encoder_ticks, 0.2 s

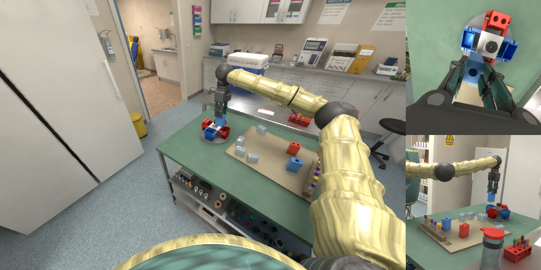R joints 96 47 95 92 95 100 3, 808 -263 216, -1 -1 -100, 68 -74 0, 32. Torso joints 639. Base. Head -12 40. Camera 135 -18 637, 75 -15 -64, -20 -98 0
3142,2578,3126,3091,3124,3181,2084,32,639,0,0,2048,1917,2501

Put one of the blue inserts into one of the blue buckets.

3135,2547,3130,3083,3118,3177,2098,17,640,0,0,2048,1918,2500
